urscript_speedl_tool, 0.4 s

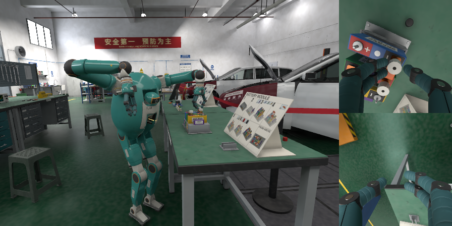R -200 173 921, 13 95 -29, 12 28 95, 31, tips 0 -25 146, 12 24 147, -12 24 147. L 221 229 1385, -1 100 -1, 91 1 42, 28, tips 0 23 145, 12 -22 146, -12 -22 147. Base. Camera 378, 0 19 98, 100 3 0

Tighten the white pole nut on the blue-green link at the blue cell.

speedl(in_tool([0.000, 0.000, 0.000, 0.00, 0.00, 0.00]), a=5) # right
rq_move(192) # right
set_thumb([0.000, 0.000, 0.000]) # right
set_index([0.000, 0.000, 0.000]) # right
set_middle([0.000, 0.000, 0.000]) # right
speedl(in_tool([0.002, 0.000, 0.000, 0.00, 0.01, -1.14]), a=5) # left
rq_move(218) # left
set_thumb([0.000, -0.008, 0.000]) # left
set_index([0.000, 0.011, 0.000]) # left
set_middle([0.000, 0.015, -0.002]) # left
set_base([0.000, 0.000, 0.000])
